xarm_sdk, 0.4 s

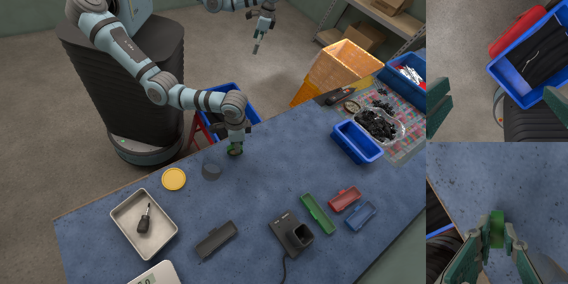R 569 -328 65, 25 8 -97, 26 -97 -1, 18. L 552 212 130, 0 0 -100, 0 -100 0, 120. Camera 494 -743 704, -2 53 -85, 96 23 13
right.set_servo_cartesian([569.1, -328.0, 65.3, -179.4, -14.9, 15.0])
right.set_gripper_position(129)
left.set_servo_cartesian([552.2, 211.8, 129.7, -180.0, 0.1, 0.0])
left.set_gripper_position(850)

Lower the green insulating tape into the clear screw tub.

right.set_servo_cartesian([565.9, -332.9, 111.5, -180.0, -15.2, 15.1])
right.set_gripper_position(0)
left.set_servo_cartesian([552.1, 211.6, 130.0, -180.0, 0.0, 0.0])
